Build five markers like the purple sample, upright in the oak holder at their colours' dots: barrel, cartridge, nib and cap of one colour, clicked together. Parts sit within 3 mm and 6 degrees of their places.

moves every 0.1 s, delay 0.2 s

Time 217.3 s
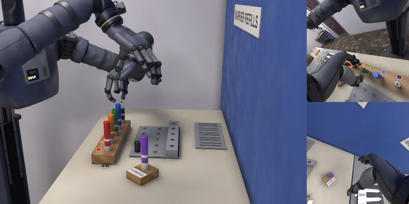C518 R487548455500600500592500461096t515488623i521606624m504606625r487607622l472604602e408533417 L468586526497600500576503566030t515476624i523431626m506431625r490460566l479460559e477578605

L524528468500500498500
L522532471
L518533477500500498500
L513532483
L508528490
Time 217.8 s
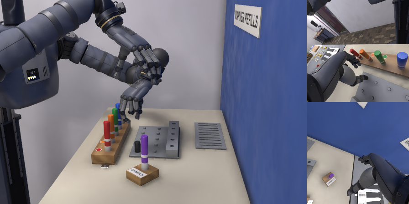C518 R487548455500600500592500461096t515488623i521606624m504606625r487607622l472604602e408533417 L480601509498600501576501565030t515476624i523431626m506431625r490460566l479460559e478581590

L504522494
L502515498
L501510499
hold
hold
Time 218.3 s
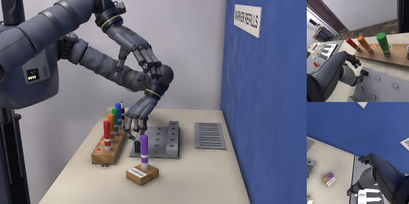C518 R487548455500600500592500461096t515488623i521606624m504606625r487607622l472604602e408533417 L483611506499600500576500565030t515476624i523431626m506431625r490460566l479460559e476585588

hold
hold
L499504500
L499509500500500499500
L500513500
L500514500t500497500i500506499m500504500
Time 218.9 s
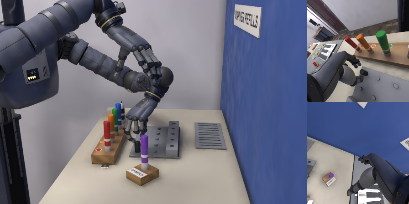C518 R487548455500600500592500461096t515488623i521606624m504606625r487607622l472604602e408533417 L483613506500600500576500565030t515476624i523431626m506431625r490460566l479460559e476586588

L499512500t500496500i500507499m500505500
L499507500t500496500m500505500
L500503500t500496500i500504500m500505500
Lt500496500i500504500m500505500
Lt500496500i500504500m500505500
